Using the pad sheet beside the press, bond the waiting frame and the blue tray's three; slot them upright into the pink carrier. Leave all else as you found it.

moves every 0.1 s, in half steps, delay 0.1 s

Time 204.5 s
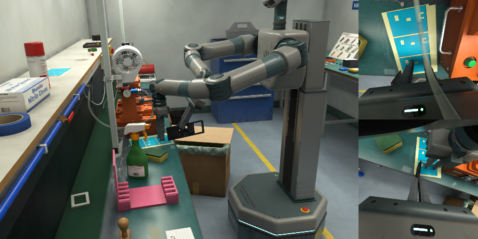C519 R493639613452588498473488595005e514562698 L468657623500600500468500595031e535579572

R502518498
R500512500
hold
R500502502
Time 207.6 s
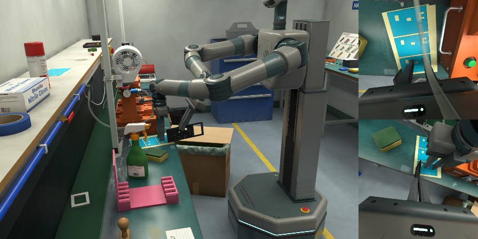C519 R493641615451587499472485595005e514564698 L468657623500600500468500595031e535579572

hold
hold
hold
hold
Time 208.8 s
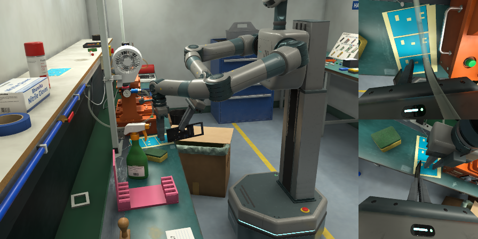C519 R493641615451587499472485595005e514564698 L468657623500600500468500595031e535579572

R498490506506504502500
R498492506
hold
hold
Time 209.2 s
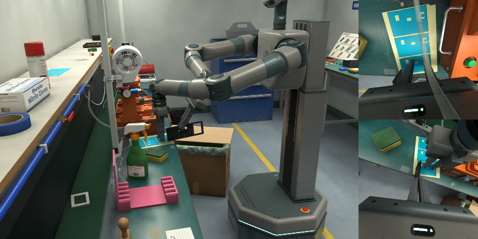C519 R493639615450587501473484595005e514563697 L468657623500600500468500595031e535579572

hold
hold
hold
hold
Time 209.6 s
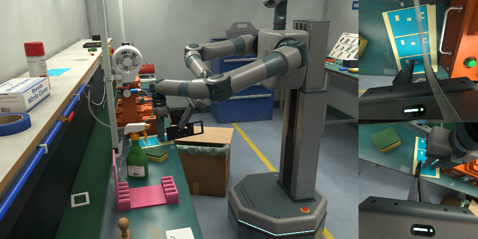C519 R493639615450587501473483595005e514563696 L468657623500600500468500595031e535579572

hold
hold
hold
hold
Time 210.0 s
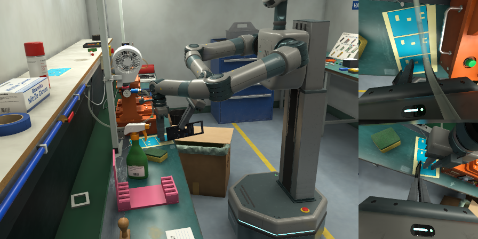C519 R493639615450587501473483595005e514563696 L468657623500600500468500595031e535579572

hold
hold
hold
hold
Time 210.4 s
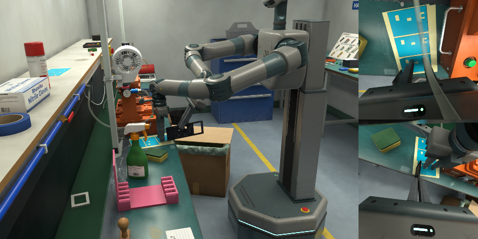C519 R493639615450587501473483595005e514563696 L468657623500600500468500595031e535579572

hold
hold
hold
hold
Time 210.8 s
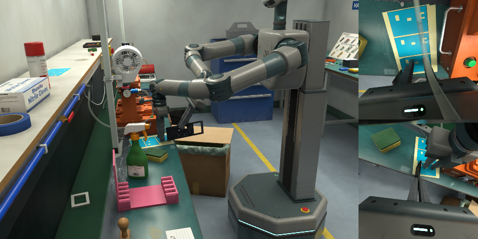C519 R493639615450587501473483595005e514563696 L468657623500600500468500595031e535579572

hold
hold
hold
hold
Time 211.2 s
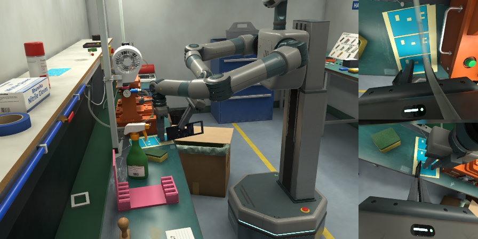C519 R493639615450587501473483595005e514563696 L468657623500600500468500595031e535579572

R502500498498502498500e502500496
R503502492494504496500
R503512492492504497500
R504522496492502497500
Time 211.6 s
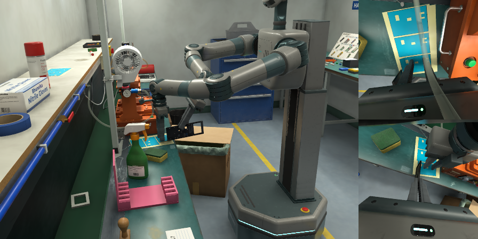C519 R493639614451587501474484595005e514562696 L468657623500600500468500595031e535579572

R500520504496500498500
R497512510500500500500
R497498512504500502500
R497492512508500501500
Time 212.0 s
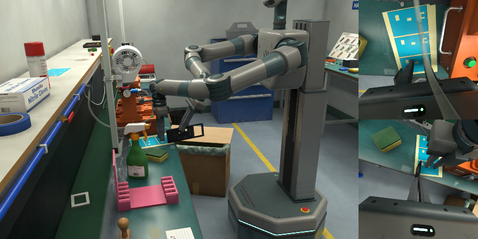C519 R493642614452587498474487596005e514565697 L468657623500600500468500595031e535579572

R497488510
R499486508506498502500
R498486506
R498488506
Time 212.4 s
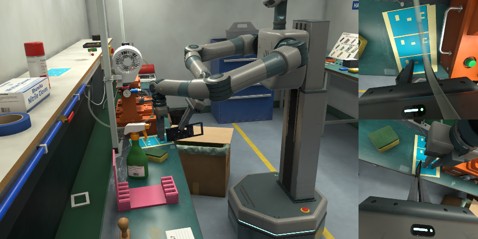C519 R492641615451587502474484595005e514564697 L468657623500600500468500595031e535579572

R499490508498500500500
R499492508496502498500
hold
hold
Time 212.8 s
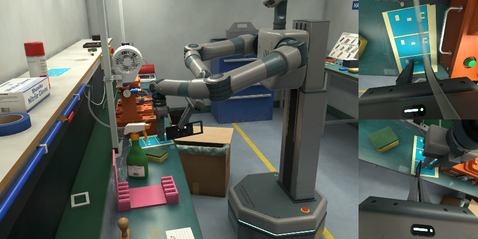C519 R492639616451587501474484595005e514563698 L468657623500600500468500595031e535579572

hold
hold
R500498502
hold
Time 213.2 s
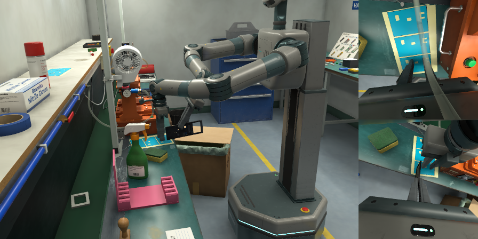C519 R492639617451587501474485595005e513563699 L468657623500600500468500595031e535579572

hold
hold
hold
hold
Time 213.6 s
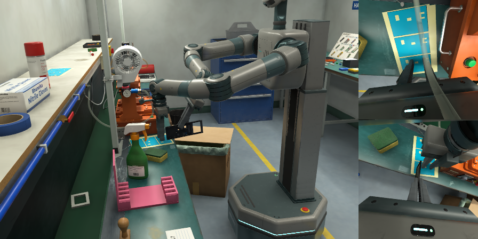C519 R492639617451587501474485595005e513563699 L468657623500600500468500595031e535579572

hold
hold
hold
hold
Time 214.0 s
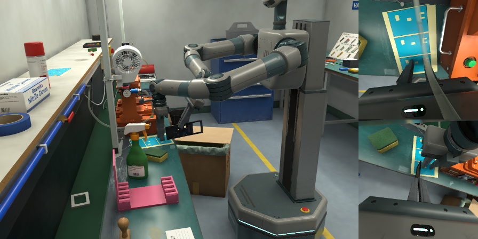C519 R492639617451587501474485595005e513563699 L468657623500600500468500595031e535579572

hold
hold
hold
hold
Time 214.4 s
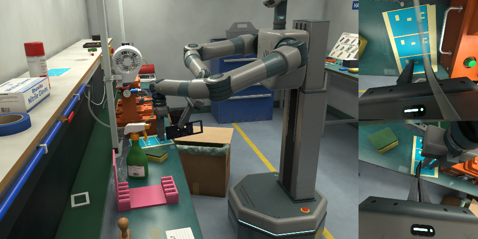C519 R492639617451587501474485595005e513562699 L468657623500600500468500595031e535579572

hold
hold
hold
hold
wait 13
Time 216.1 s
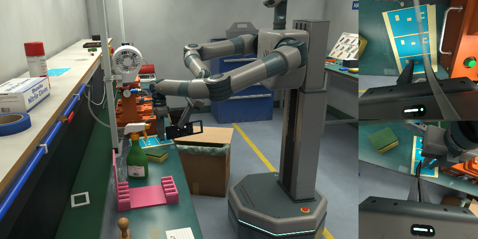C519 R492639617451587501474485595005e513563699 L468657623500600500468500595031e535579572

hold
hold
hold
hold
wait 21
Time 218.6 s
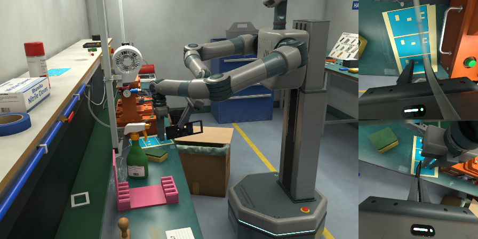C519 R492639617451587501474485595005e513563699 L468657623500600500468500595031e535579572

hold
hold
hold
hold
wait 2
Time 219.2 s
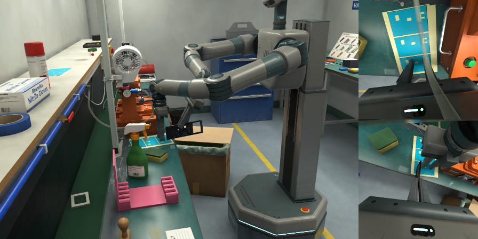C519 R492639617451587501474485595005e513563699 L468657623500600500468500595031e535579572

hold
hold
hold
hold
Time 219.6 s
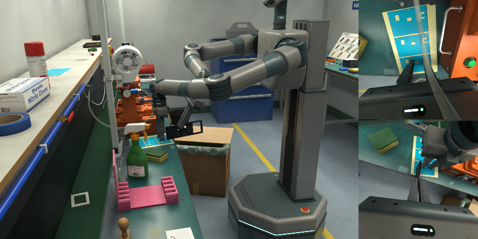C519 R492639617451587501474485595005e513563699 L468657623500600500468500595031e535579572

hold
hold
hold
hold
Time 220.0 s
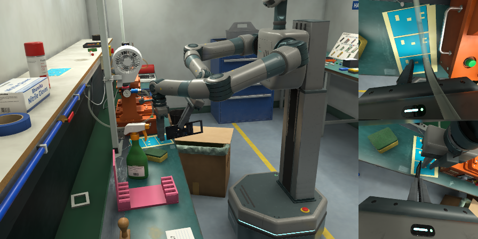C519 R492639617451587501474485595005e513563699 L468657623500600500468500595031e535579572

hold
hold
hold
hold
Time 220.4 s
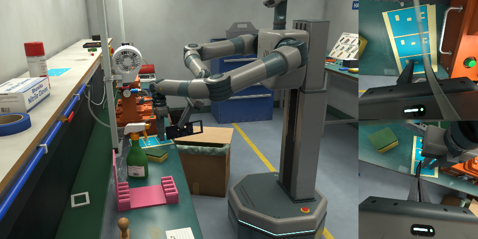C519 R492639617451587501474485595005e513563699 L468657623500600500468500595031e535579572

hold
hold
hold
hold
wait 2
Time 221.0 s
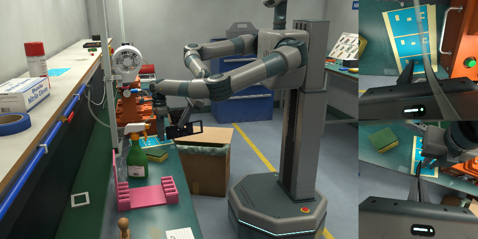C519 R492639617451587501474485595005e513563699 L468657623500600500468500595031e535579572

hold
hold
hold
hold
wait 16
